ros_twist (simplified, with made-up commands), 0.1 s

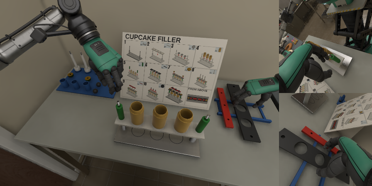R 549 -357 850, -1 0 -100, 2 100 0, 64, tips 15 7 125, 24 86 126, 6 86 125, -10 40 66, -22 39 59. L 399 172 1020, -1 -3 -100, 54 84 -4, 30, tips 15 -24 124, 23 -69 125, 6 -70 125, -10 -40 66, -21 -39 59. Base. Head 11 43. Camera 124 16 1321, 65 14 -75, 19 -98 -2

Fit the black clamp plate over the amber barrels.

right_twist: {linear: {x: 0.000, y: 0.000, z: 0.000}, angular: {x: 0.00, y: 0.00, z: 0.00}}
right_gripper: {position: 0.064}
right_thumb: {thumb_x: 0.000, thumb_y: 0.000, thumb_z: 0.000}
right_index: {index_x: 0.000, index_y: 0.000, index_z: 0.000}
right_middle: {middle_x: 0.000, middle_y: 0.000, middle_z: 0.000}
right_ring: {ring_x: 0.000, ring_y: 0.000, ring_z: 0.000}
right_little: {little_x: 0.000, little_y: 0.000, little_z: 0.000}
left_twist: {linear: {x: 0.101, y: 0.099, z: -0.072}, angular: {x: -0.05, y: 0.01, z: 0.71}}
left_gripper: {position: 0.031}
left_thumb: {thumb_x: 0.000, thumb_y: 0.000, thumb_z: 0.000}
left_index: {index_x: 0.000, index_y: 0.000, index_z: 0.000}
left_middle: {middle_x: 0.000, middle_y: 0.000, middle_z: 0.000}
left_ring: {ring_x: 0.000, ring_y: 0.000, ring_z: 0.000}
left_little: {little_x: 0.000, little_y: 0.000, little_z: 0.000}
cmd_vel: {linear: {x: 0.000, y: 0.000}, angular: {z: 0.00}}
head: {pan: 0.00, tilt: 0.00}
